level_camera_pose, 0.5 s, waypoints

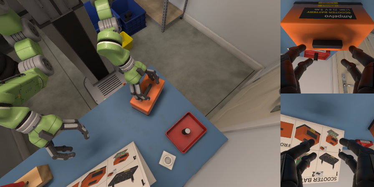R -259 485 5, 47 82 -32, 58 -2 81, 55, tips 18 -35 147, 18 35 147, -18 35 146, -18 -35 147. L 4 543 230, 50 81 -29, 50 0 87, 97, tips 18 56 147, 18 -56 147, -18 -43 147, -18 42 147. Base. Camera 675, -6 93 36, 100 7 0
R435621251547582468558498581055t500500500i500500500m500500500r500500500 L501636307550581471550500587097t500500500i500500500m500500500r500500500 B500500500

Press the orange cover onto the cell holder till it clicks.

Rt500499500 L486618316550581471550500587087t500495500i500504500m500492500r500508500
